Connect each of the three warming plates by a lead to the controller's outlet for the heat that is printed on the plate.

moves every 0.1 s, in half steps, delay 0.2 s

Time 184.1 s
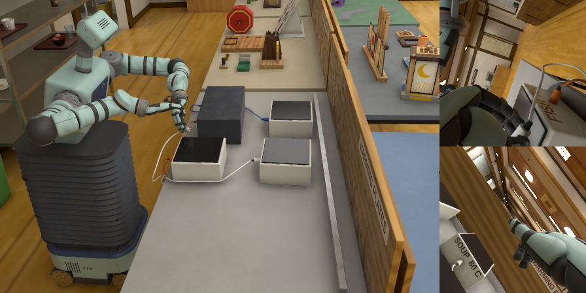C531 R454677592557582490582444510000t554581567i519567588m504570593e359649539 L455701627534587463522531592010t512471604i519448605m505449605e440679737

hold
hold
hold
hold
R500498504 L498498504
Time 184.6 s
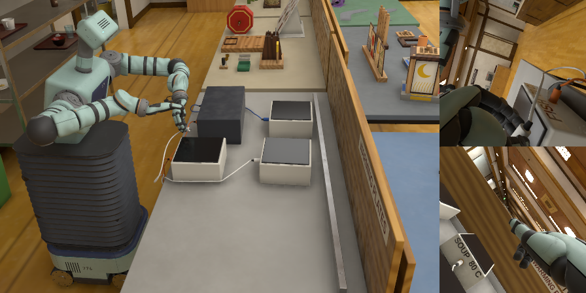C531 R454677592557582490582444510000t554581567i519567588m504570593e359649539 L455701627534587463522531592010t512471604i519448605m505449605e440679737

R508500515502500502500 L496500515502498502500
R519502526504502503500 L491502529506498503500
R535506544509502507500 L486508550513496507500
R550510561511502509500 L482512567519492508500
R557512570513504510500 L479514575521492510500
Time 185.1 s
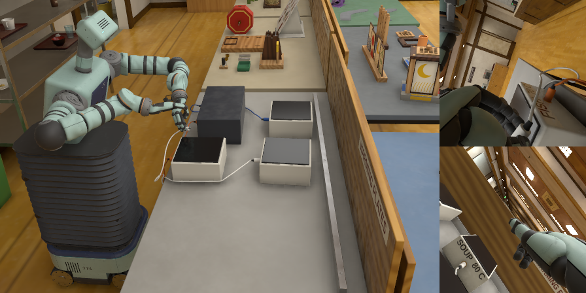C531 R457678596555583492584446508000t554581567i519567588m504570593e364653539 L454702632532588466520528594010t512471604i519448605m505449605e439678739

R557512574515504510500 L477514579522492512500
R557514574515502508500 L477514577520492512500
R559514572515502508500e588530562 L479514573519492510500
R559514572515504508500 L486516564519494510500
R559512572515504508500 L494520553517494510500
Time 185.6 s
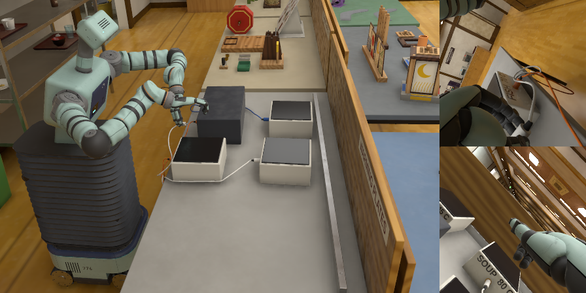C531 R474682615546589502589454499000t554581567i519567588m504570593e393668549 L449707652526596486511512599010t512471604i519448605m505449605e437672753

R556512568515504508500 L508522533513496509500
R554512564515502508500 L518524514509498505500
R556514564515502508500 L516520502
R558514566515504508500 L510510499
R558514568515504508500 L504502500
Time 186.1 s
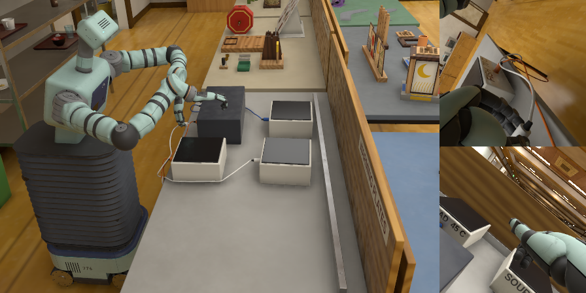C531 R490687635537592514593464490000t554581567i519567588m504570593e412674567 L451714663520598498506500600010t512471604i519448605m505449605e435670759

R558514568517504506500
R554514562515504504500
R547516553511502505500e522500568
R532522534508502501500e514502547
R518528516
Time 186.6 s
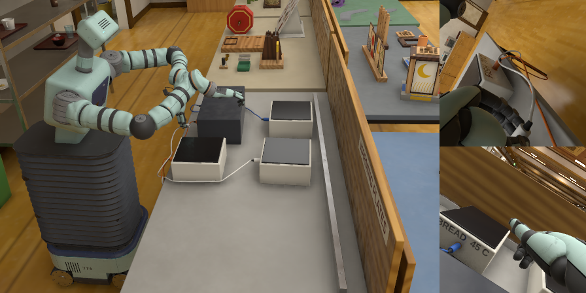C531 R505692654529593525595475483000t554581567i519567588m504570593e423676589 L452715663520598498506500600010t512471604i519448605m505449605e435671758

R506524503 L498498498
R500516498
R498506498
R498500498500500500500
hold
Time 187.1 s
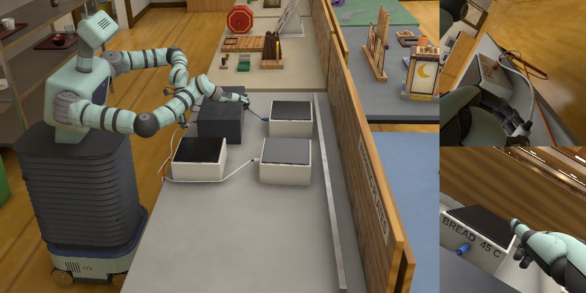C531 R509699658529592527595475482000t554581567i519567588m504570593e424678595 L452715662520598498506500600010t512471604i519448605m505449605e435671758

hold
hold
hold
L498496498
L498496496
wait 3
R498506500 L504502500500502502500t502474488i499515494m500514493
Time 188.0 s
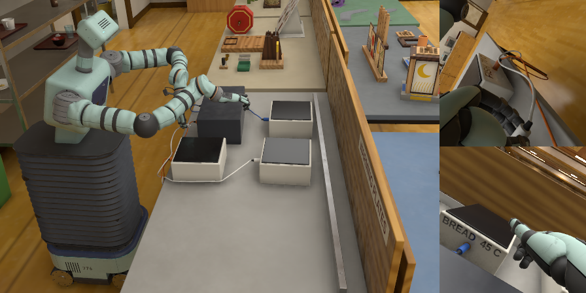C531 R509699658529592527595475482000t554581567i519567588m504570593e424678595 L452715662520598498506500600010t512471604i519448605m505449605e435671758

R498516502500498500500 L512508499500504504500t503473487i498516493
R496526502500496500500 L518512496501504506500
R496528500 L522512495501506506500t503472487i497515494
R496526500502498500500 L520512496500506504500
R494522501 L516510498
